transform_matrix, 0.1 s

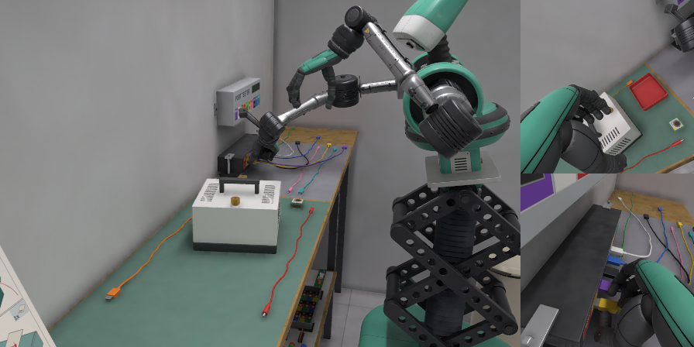R 627 -25 33, 47 -8 -88, -8 -100 5, 11, tips 16 28 107, 17 66 108, 7 43 69, -10 41 60, -22 41 54. L 373 332 308, 0 0 -100, -100 0 0, 61, tips 15 -9 125, 21 -85 126, 4 -85 125, -12 -86 122, -27 -87 110. Base. Camera 169 1622 538, 24 -92 -30, -97 -26 1
right matrix: 0.879 -0.083 0.469 0.627 -0.052 -0.995 -0.079 -0.025 0.474 0.045 -0.880 0.033; gripper: 0.011; thumb: 0.016 0.028 0.107; index: 0.017 0.066 0.108; middle: 0.007 0.043 0.069; ring: -0.010 0.041 0.060; little: -0.022 0.041 0.054
left matrix: -0.001 -1.000 -0.001 0.373 -1.000 0.001 0.000 0.332 0.000 0.001 -1.000 0.308; gripper: 0.061; thumb: 0.015 -0.009 0.125; index: 0.021 -0.085 0.126; middle: 0.004 -0.085 0.125; ring: -0.012 -0.086 0.122; little: -0.027 -0.087 0.110
base: 0.000 0.000 0.000

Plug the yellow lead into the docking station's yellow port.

right matrix: 0.884 -0.052 0.464 0.609 -0.024 -0.997 -0.067 -0.025 0.466 0.048 -0.883 0.034; gripper: 0.004; thumb: 0.017 0.033 0.107; index: 0.018 0.061 0.108; middle: 0.006 0.043 0.075; ring: -0.010 0.040 0.066; little: -0.021 0.039 0.060
left matrix: -0.001 -1.000 0.000 0.373 -1.000 0.001 0.000 0.332 0.000 0.000 -1.000 0.308; index: 0.021 -0.084 0.126; middle: 0.004 -0.084 0.125
